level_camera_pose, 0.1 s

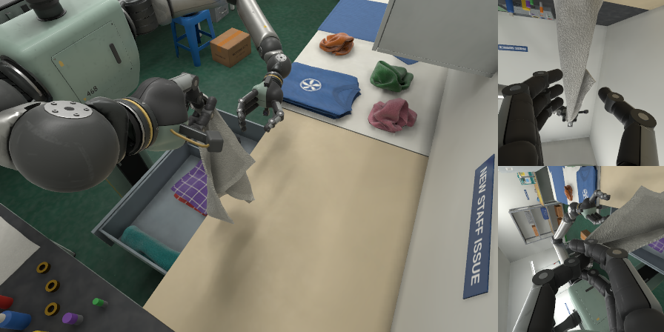R -95 284 338, 28 50 82, -24 87 -44, 0, tips 0 3 139, 23 -6 141, 0 19 150, -23 -4 141. L -5 514 513, -33 10 -94, 94 1 -33, 50, tips 0 34 144, 23 -33 147, 0 -33 147, -23 -33 147. Base. Camera 1592, -4 81 59, 100 4 0
R476571334528550582476587456000t500500500i500500500m500500500r500500500 L499629378467510406594501467050t500500500i500500500m500500500r500500500 B500500500

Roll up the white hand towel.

R476571335522550584480587454000t500511493m500476491 L499628378467510406594501466050m500500501r500500501
